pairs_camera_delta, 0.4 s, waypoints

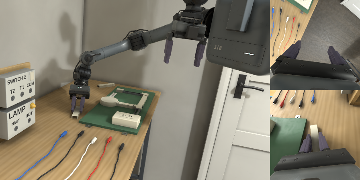R -272 92 1094, -3 86 -51, -99 -9 -10, 27. L 154 -95 768, -14 94 31, 98 10 16, 94. Base. Camera 451, 12 -95 -29

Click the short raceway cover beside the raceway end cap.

R: position x=+2 y=-10 z=-2 rotation rx=-0.1 ry=+0.5 rz=+0.2 grip=-10 | L: position x=+0 y=+0 z=+0 | base forward=+0 left=+0 turn_left=+0.0
